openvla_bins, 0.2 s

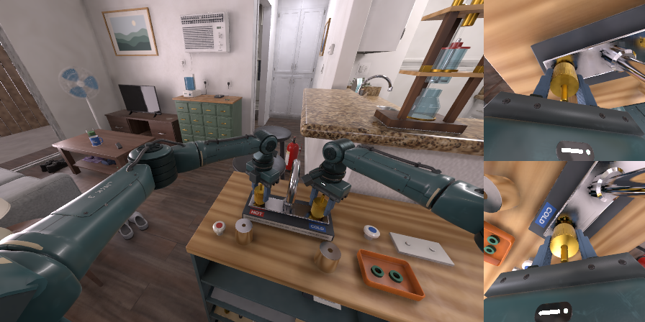R 258 152 562, -1 86 52, -55 -43 71, 44. L 67 122 615, 0 86 51, 67 38 -64, 43. Base. Camera 496, 0 -86 -51

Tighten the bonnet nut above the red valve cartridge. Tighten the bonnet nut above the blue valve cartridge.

128 128 128 127 204 174 80 128 128 128 129 206 174 76 128 128 128
